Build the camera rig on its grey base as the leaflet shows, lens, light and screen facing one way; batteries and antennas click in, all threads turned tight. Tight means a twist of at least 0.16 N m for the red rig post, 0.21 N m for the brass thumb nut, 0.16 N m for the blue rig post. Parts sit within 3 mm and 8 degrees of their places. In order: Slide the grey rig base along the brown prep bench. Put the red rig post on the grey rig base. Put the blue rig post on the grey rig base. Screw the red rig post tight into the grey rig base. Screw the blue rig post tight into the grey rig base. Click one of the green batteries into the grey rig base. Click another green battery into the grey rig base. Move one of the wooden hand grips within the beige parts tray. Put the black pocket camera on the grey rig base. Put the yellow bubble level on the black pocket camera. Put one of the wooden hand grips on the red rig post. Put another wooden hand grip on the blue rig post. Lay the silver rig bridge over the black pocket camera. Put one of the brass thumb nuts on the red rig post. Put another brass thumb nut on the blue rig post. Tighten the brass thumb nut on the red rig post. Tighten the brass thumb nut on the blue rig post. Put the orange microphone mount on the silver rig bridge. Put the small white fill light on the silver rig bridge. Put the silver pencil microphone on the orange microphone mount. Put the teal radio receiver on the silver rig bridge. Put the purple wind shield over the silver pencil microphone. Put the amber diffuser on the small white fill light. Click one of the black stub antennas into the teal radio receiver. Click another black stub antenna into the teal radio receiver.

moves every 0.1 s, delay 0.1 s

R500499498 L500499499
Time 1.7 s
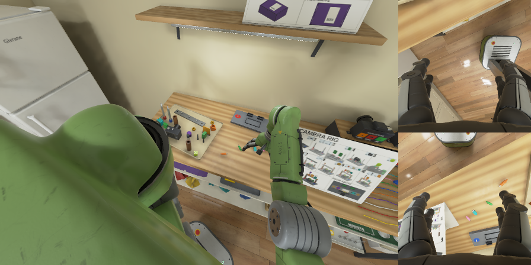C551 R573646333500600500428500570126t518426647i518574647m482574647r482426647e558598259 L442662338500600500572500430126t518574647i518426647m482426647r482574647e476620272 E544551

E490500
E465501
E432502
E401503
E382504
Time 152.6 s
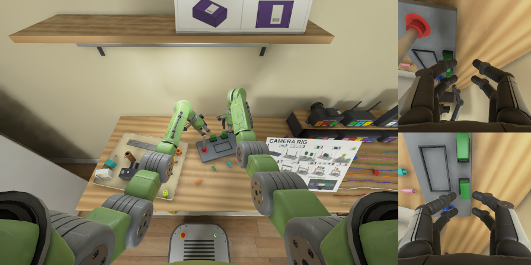C552 R549675389500600500470500595029t518478647i518522646m482522646r482478647e550614311 L511672389545587520460499592028t519522646i518478646m482478647r482522646e466616300 E500552

R500515498
R500511498 L500499499
R500505498500500500500
hold
hold
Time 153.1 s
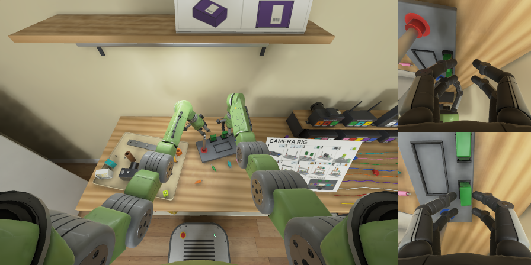C552 R549679388500600500470500595029t518478647i518522646m482522646r482478647e550614311 L511672389545587520460499592028t519522646i518478646m482478647r482522646e466615300 E500552

R499500498t500503500i500498500m500498500r500503500
Rt500509500i500492500m500492500r500508500
Rt500507500i500494500m500494500r500506500
R500499499t500509497i500486496m500487496r500514496
Rt500518491i500472486m500473487r500527486
Rt501528483i500459474m500462475r500539474
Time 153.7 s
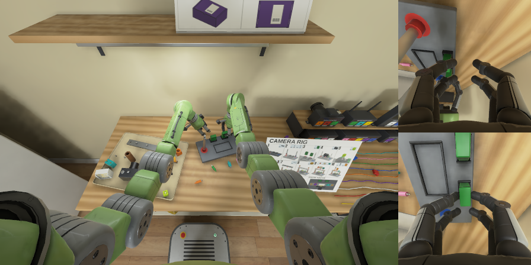C552 R549680389500600500470500595016t518485646i518517646m482512645r482489645e550614311 L511672389545587520460499592028t519522646i518478646m482478647r482522646e466615300 E500552

Rt501530481i500458471m500467476r500532476
R500497498t500531481i500456470m500468477r500532477
R500492498m500468478
R500488498
R500490498t500530482
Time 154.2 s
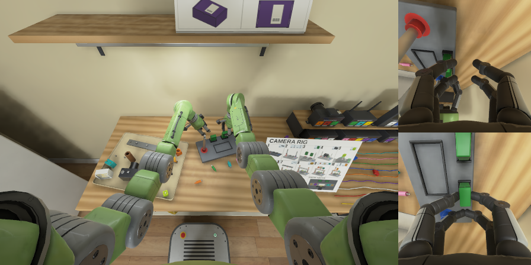C552 R549678388500600500470500595013t518487645i518516645m482505641r482496641e550614310 L511672389545587520460499592028t519522646i518478646m482478647r482522646e466615300 E500552

hold
hold
hold
hold
hold
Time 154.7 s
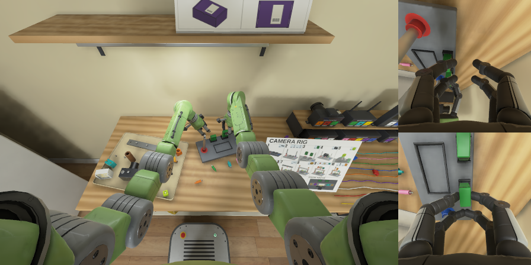C552 R549677388500600500470500595013t518487645i518516645m482505642r482496641e550614311 L511672389545587520460499592028t519522646i518478646m482478647r482522646e466615300 E500552

hold
hold
R500499498501501501500
R500501497502502503500
R501503497503502503500
R501504497
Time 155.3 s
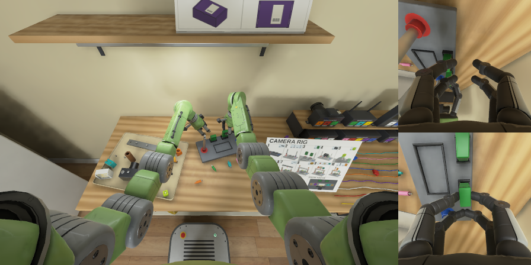C552 R549677388497600502472498596013t518487645i518516645m482505642r482496641e551616309 L511672389545587520460499592028t519522646i518478646m482478647r482522646e466615300 E500552

R500504498
R499505498
R499504499
R500504498
R500503498
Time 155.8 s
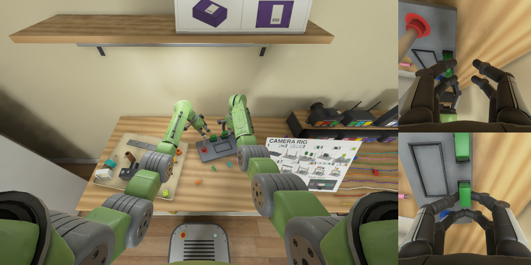C552 R549680389497600503472496596013t518487645i518516645m482505642r482496641e551617309 L511672389545587520460499592028t519522646i518478646m482478647r482522646e466615300 E500552

hold
hold
R500504498
R500505498499500499500
R500508498
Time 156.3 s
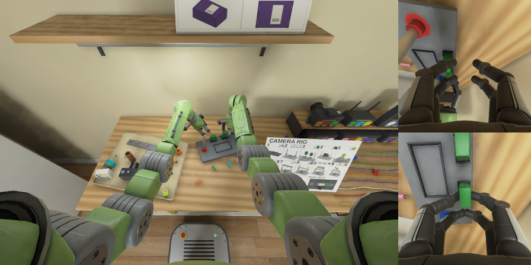C552 R549680389497600502472497596013t518487645i518516645m482505642r482496641e551616310 L511672389545587520460499592028t519522646i518478646m482478647r482522646e466615301 E500552

R500512498
R500517497500500500500
R500520497
R499517497
hold
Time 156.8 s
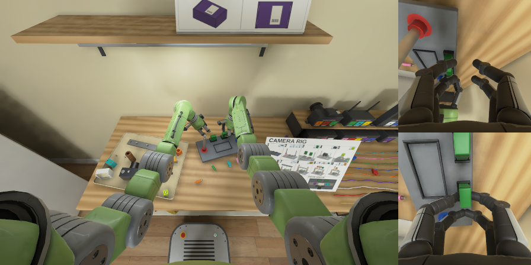C552 R549682391496600503472496596013t518487644i518515645m482505642r482496641e552615312 L511672390545587521460499592028t519522646i518478646m482478647r482522646e466615303 E500552

R499511497
R499506497
R499503498
R499500498
hold
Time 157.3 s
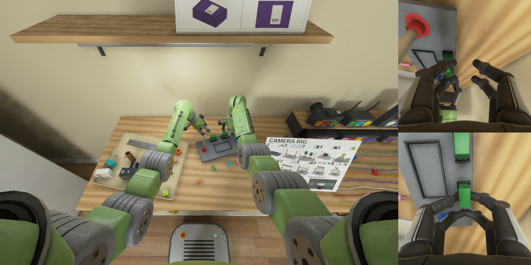C552 R549682389496600502472497596013t518486645i518515645m482505642r482496641e551616310 L511672389545587520460499592028t519522646i518478646m482478647r482522646e466615301 E500552

hold
R499498498
R499496498
R499496498
hold
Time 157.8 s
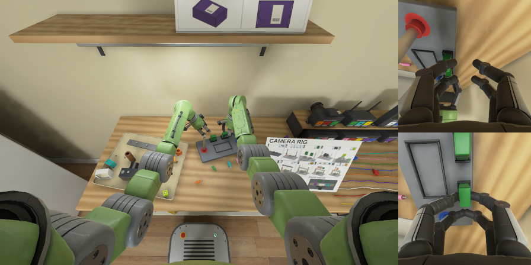C552 R549682388497600502472497596013t518486645i518515645m482505642r482496641e551617309 L511672389545587520460499592028t519522646i518478646m482478647r482522646e466615300 E500552

hold
R499501498
R499505498
R499505498
hold
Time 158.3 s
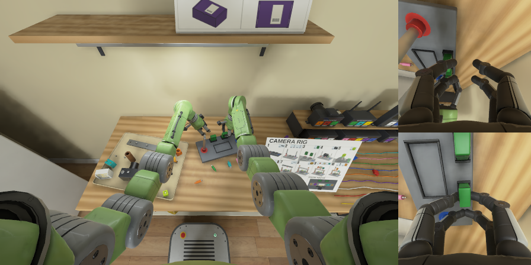C552 R549682389497600503472496596013t518486645i518515645m482505642r482496641e551616310 L511672389545587520460499592028t519522646i518478646m482478647r482522646e466616301 E500552

R499503498
R499500498
hold
hold
hold
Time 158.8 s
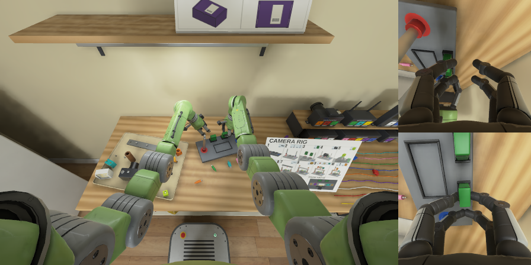C552 R549682389497600502472497596013t518486645i518515645m482505642r482496641e551616309 L511672389545587520460499592028t519522646i518478646m482478647r482522646e466615300 E500552

R499500498t500517492i500475488m500482490r500518490 L489493492498484502500t500506500i500494500m500494500r500506500
Rt500499500i500499500m500499500r500501500 L478488485496469504500
R499499497i500501500m500501500r500499500 L475486482496464505500
Rt500499500i500501500m500501500r500499500 L475486483495463505500m500497500
Rt500499499i500501499m500501499r500499499 L476489484494463504500
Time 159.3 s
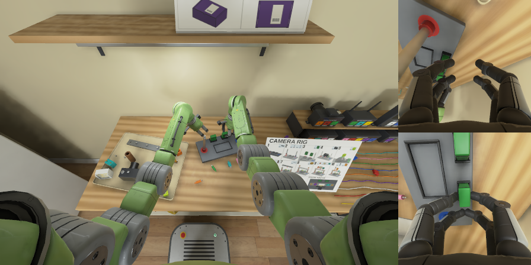C552 R549682388497600502472497596018t518484645i518518646m482507643r482493643e551616309 L501666383525591533421500561040t519528646i518472646m482473647r482528646e465620288 E500552

Rt500498500i500501500m500502500r500498500 L475492484493463504500
Rt500496500i500502500m500502500r500498500 L475494484493463503500
R500496499t500498500i500502500m500502500r500498500 L475495485493463502500
R500479498t500499500 L475495485492463500500
R500461498t500499501i500501500m500508502r500492502 L474495485492463499500
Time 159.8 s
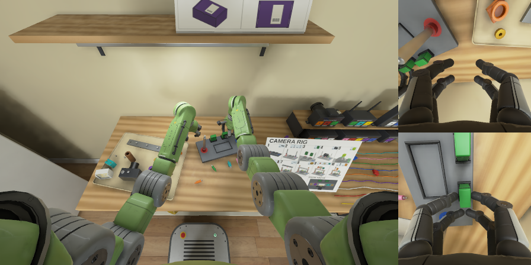C552 R549680388497600502472497596023t518481645i518520646m482509642r482491642e551616309 L488663375501595530400500502040t519528646i518472646m482472647r482528646e465617283 E500552

R500456499t500498501i500501501m500510503r500490503 L474495485493463499500
R500461499i500501501m500510503r500490503 L474495484493463498500
R500470499t500498501i500501501m500507503r500493503 L474495485493464497500
R500479499r500495502 L474495485494464496500
R500489499i500501500m500502501 L474495485494463495500
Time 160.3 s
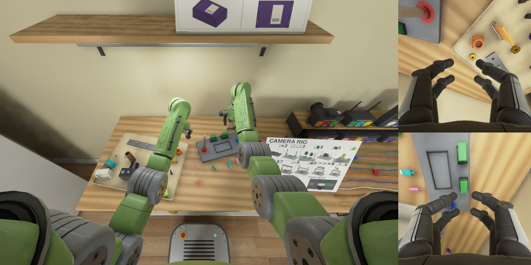C552 R549660388497600502472497596027t518478646i518521647m482521646r482480646e551613311 L472661366490599512427501432040t519528646i518472646m482472647r482528646e462610284 E500552

L473495485495463495500
L473495485496463494500
L474496485497464494500
L476496486498467494500e488496495
L480496488498473495500e490502496
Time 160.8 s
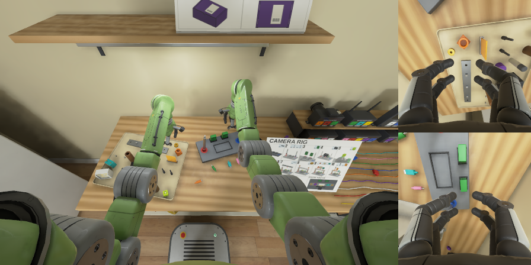C552 R549659388497600502472497596028t518478647i518522646m482522647r482478647e551612311 L459659359496600501480501402040t519528646i518472646m482472647r482528646e455605281 E500552

R500499498 L488497492499484497500e494503499
Le498501501
hold
hold
hold
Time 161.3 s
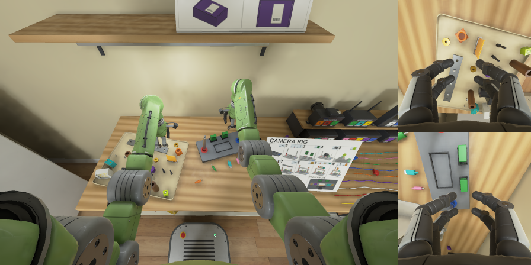C552 R549659388497600502472497596028t518478647i518522646m482522647r482478647e551612311 L455658357500600500500500400040t519528646i518472646m482472647r482528646e454605280 E500552

hold
B493502500
B481505500
B467509500
B456512499
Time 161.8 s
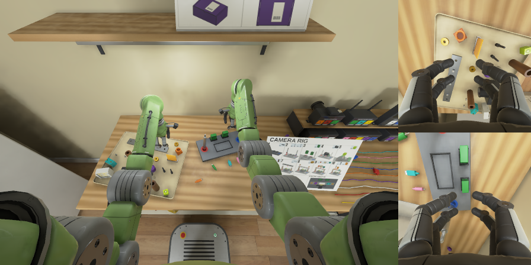C553 R549660387497600501472498596028t518478647i518522646m482522647r482478647e550612305 L455658355500600499500499400040t519528646i518472646m482472647r482528646e452605274 E500552

B448515499
B443516500
B442517500
B445516500
B450514499
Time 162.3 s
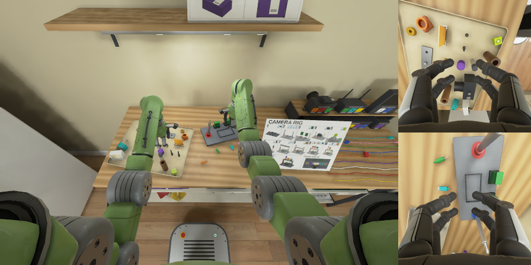C552 R549658389497600503472497596028t518478647i518522646m482522647r482478647e551612310 L455657357500600500500500400040t519528646i518472646m482472647r482528646e453605279 E500552

B458511500
B468509500
B481506500
hold
hold
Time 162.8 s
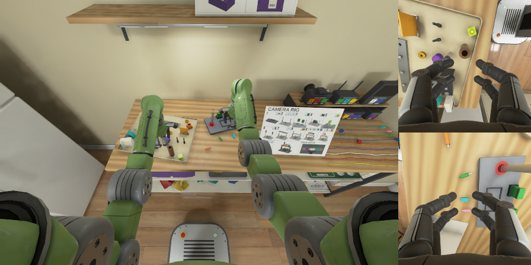C552 R549658390497600503472496596028t518478647i518522646m482522647r482478647e552612314 L455657358500600500500500400040t519528646i518472646m482472647r482528646e454606283 E500552

hold
hold
hold
hold
hold
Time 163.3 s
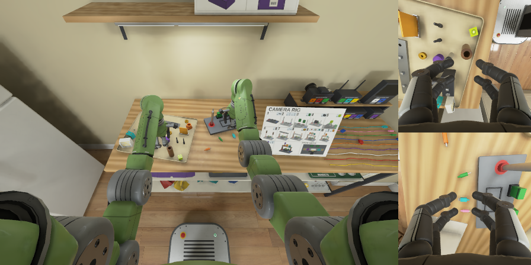C552 R549659388497600502472497596028t518478647i518522646m482522647r482478647e551612310 L455658356500600500500500400040t519528646i518472646m482472647r482528646e453605279 E500552

hold
hold
hold
L501510500
L501519499
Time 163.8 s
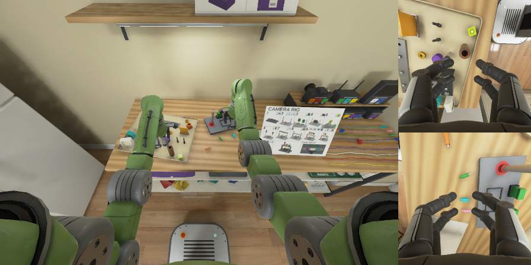C552 R549659388497600502472497596028t518478647i518522646m482522647r482478647e551612311 L455659357500600500500500400040t519528646i518472646m482472647r482528646e454606280 E500552

L501518498
L501513498
L500507499
hold
hold
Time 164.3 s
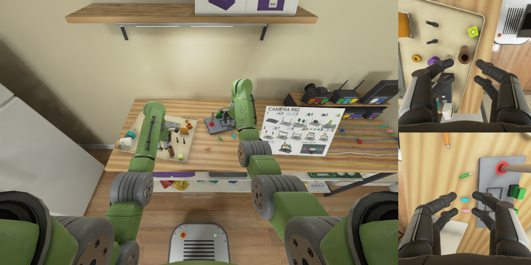C552 R549659388497600502472497596028t518478647i518522646m482522647r482478647e551612311 L455666357500600500500500400040t519528646i518472646m482472647r482528646e454609280 E500552

hold
L500512498
L500524497
L500524497
L500518498
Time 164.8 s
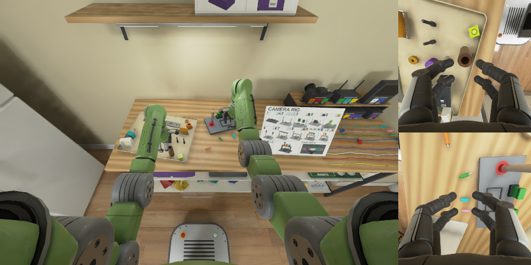C552 R549659388497600502472497596028t518478647i518522646m482522647r482478647e551612311 L455674357500600500500500400040t519528646i518472646m482472647r482528646e454613279 E500552

L500510499
hold
hold
hold
L499500499t500495500i500505500m500506500r500495500
Lt500490500i500511500m500511500r500490500
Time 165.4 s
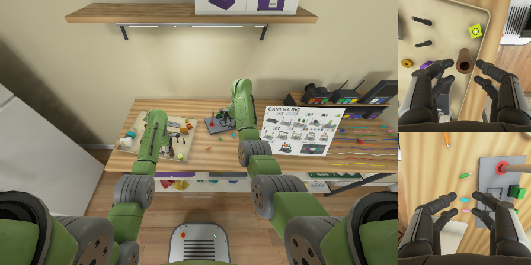C552 R549659388497600502472497596028t518478647i518522646m482522647r482478647e551612311 L455676357500600500500500400039t519527646i518472646m482472647r482527646e454614279 E500552

Lt500489500i500512500m500512500r500489500
L500500498t500490500i500511500m500510500r500489500
Lt500497499i500506498m500505498r500496499
R500499498 Lt500491495i500516493m500511494r500489495
Lt500485492i500525488m500518490r500483490
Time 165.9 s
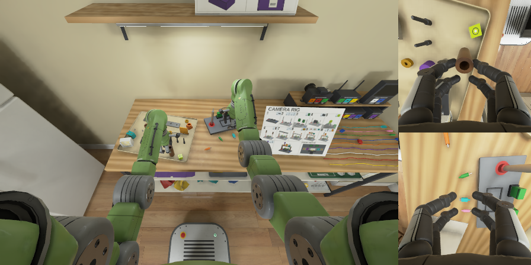C552 R549659388497600502472497596028t518478647i518522646m482522647r482478647e551612311 L455676357500600500500500400026t519521647i518479648m482485646r482515646e454614279 E500552

L500497500t500484493i500523489r500484492
L502481502t500481493i500524490m500512495r500488495
L506469506m500509497r500491497
L512482513
L517503518
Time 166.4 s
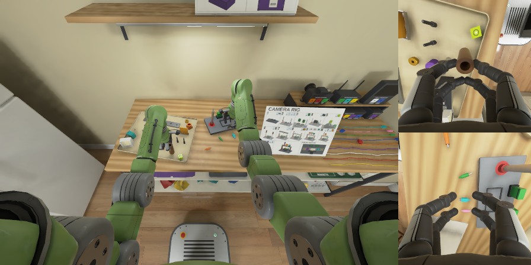C552 R549659388497600502472497596028t518478647i518522646m482522647r482478647e551612311 L458669360500600500500500400024t519520646i518480646m482495641r482506642e455610283 E500552

L515511517
L510509512
L505505505
hold
hold
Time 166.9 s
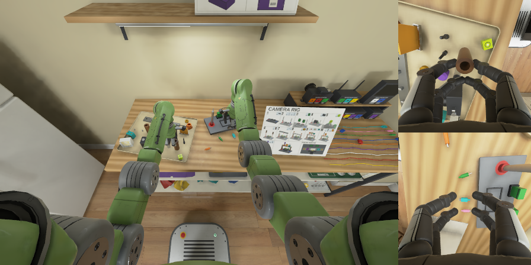C552 R549659388497600502472497596028t518478647i518522646m482522647r482478647e551612310 L463673365500600499500499400024t519520646i518480646m482495642r482506642e457610288 E500552

hold
hold
L500502499
L500504499
L500505499
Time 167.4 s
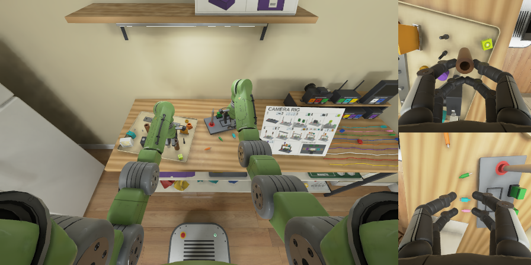C552 R549659388497600502472497596028t518478647i518522646m482522647r482478647e551612311 L463674366500600500500500400024t519520646i518480646m482495642r482506642e457610288 E500552

L500505499
L500504498500500499500
L500504498
L499505499
hold
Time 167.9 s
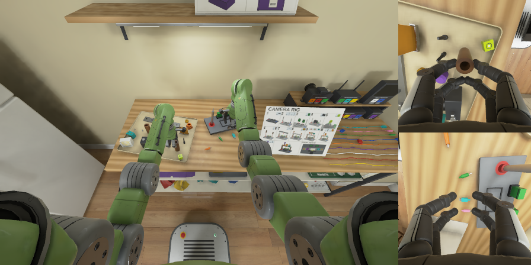C552 R549659388497600502472497596028t518478647i518522646m482522647r482478647e551612311 L463677366501600500500500400024t519520646i518480646m482495642r482506642e456611289 E500552

hold
hold
Rt500498500i500502500m500502500r500498500 Lt500491497i500513496m500505498r500495498
R496499497500498500500 L500500498t500500501i500501500m500501500r500499500
R475502488500485500500m500502500r500498500 Lt500501500i500499500m500499500r500501500
R453506479500471499500 Lt500502500i500499500m500498500r500502500
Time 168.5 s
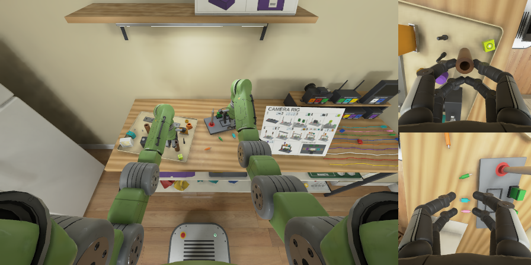C552 R544659386496600502463497593032t518476647i518524646m482523647r482477647e549614309 L463677366501600500500500400027t519521647i518479647m482494642r482508642e456611288 E500552

R442507474500465499500 Lt500502499i500498500m500498500r500502500
R441506473500464499500 L499499499t500502500i500498500m500497500r500503500
R442506473500465499500 Lt500507500i500493500m500485502r500513502
R443507474499465499500 L499495499500499500500t500506500i500494500m500483503r500515503
R443507475499465500500 L494478500500493500500t500503500i500496500m500484504r500515503
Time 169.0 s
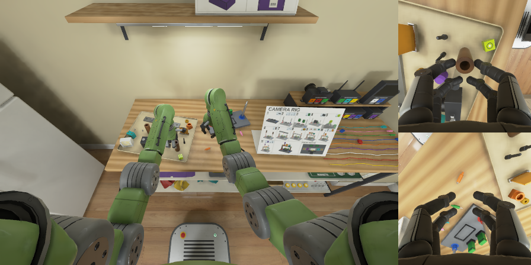C552 R513664373499600500413499550032t518476647i518524647m482524647r482476647e535620301 L463676366501600500500500400039t519528646i518473647m482483644r482518644e457611289 E500552

R443507474500464500500 L487462502500485500500m500490503
R443507473500464500500 L478472504500474500500r500506502
R444509474500465500500 L470492505500466500500r500503501
R448516477501468500500e485499496 L466501506500462501500e487497509
R455524480501473500500e480500491 L466502506500462501500m500499500
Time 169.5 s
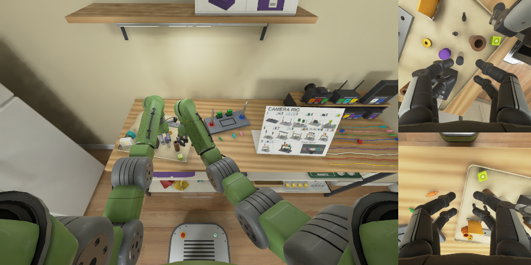C552 R482670360500600499401500485032t518476647i518524647m482524647r482476647e521620294 L450667369501600500550500413040t519528646i518472647m482473647r482527646e452604291 E500552

R469525485500481500500e486501494 L467502506500462500500e487500509
R483521491500489501500e493503498 L467501506500462500500
R494512496 L468501506500461501500
L469501505500462502500
R502499499 L472500504501467501500
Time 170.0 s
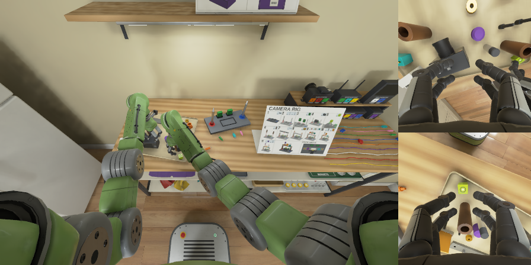C552 R472678355500600500406500466032t518476647i518524647m482524647r482476647e517620292 L429667373500600500597500475040t519528646i518472647m482472647r482528646e444601296 E500552

L477500503501473501500
L487500502500484501500
L496499500
hold
hold
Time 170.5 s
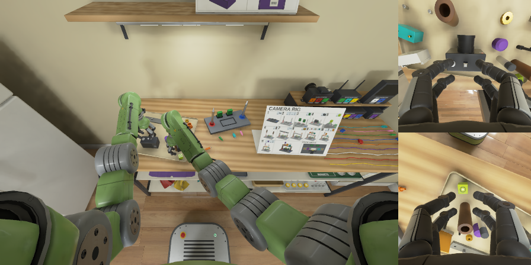C552 R472678355500600500406500466032t518476647i518524647m482524647r482476647e517620292 L424667374500600500600500495040t519528646i518472647m482472647r482528646e441599298 E500552

hold
hold
R501499499 L502499499
R502499499
hold
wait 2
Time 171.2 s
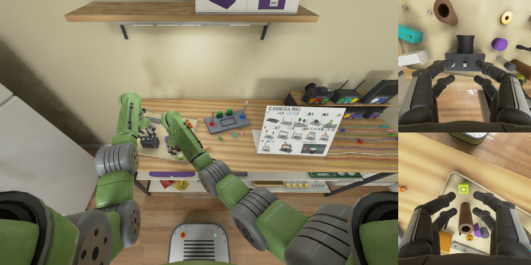C552 R473678355500600500406500466032t518476647i518524647m482524647r482476647e517620292 L425667374499600500600501494040t519528646i518472647m482472647r482528646e442599298 E500552

R502513499 L501505498t500506500i500495500m500494500r500506500
R502525499e500502500 L502509498500499499500t500512500i500489500m500489500r500512500e499509501
R502525499e500502501 L502507498t500516500i500484500m500484500r500516500e499508501
R501519500501500500500e500502501 Lt500518500i500482500m500482500r500518500e500502501
R501510499 Lt500518500i500481500m500481500r500519500
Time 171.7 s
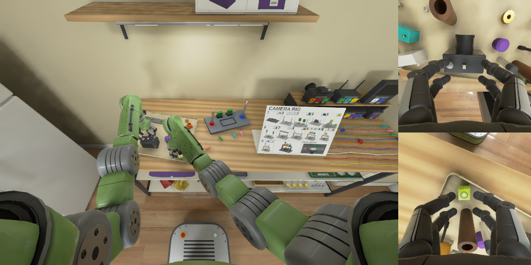C552 R473689356500600500406500466032t518476647i518524647m482524647r482476647e517621292 L425670374500600500600500495076t519546647i518455647m482455647r482545647e441601298 E500552

R502502498 Lt500518500i500481500m500481500r500519500
Lt500513500i500486500m500486500r500514500
hold
hold
hold
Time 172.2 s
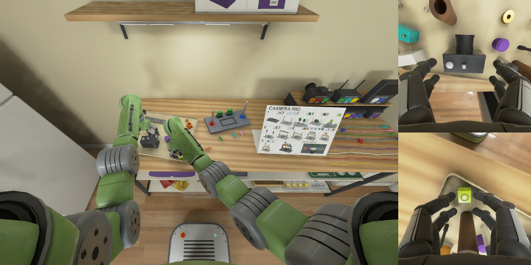C552 R473689356500600500406500466032t518476647i518524647m482524647r482476647e517622292 L425670374500600500600500495108t519562647i518438647m482439647r482562647e441601298 E500552

hold
hold
R501499499
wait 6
L501500499
L500504499
Re499498502 L500509499e500509501
Re499497502 L501515499e500515501
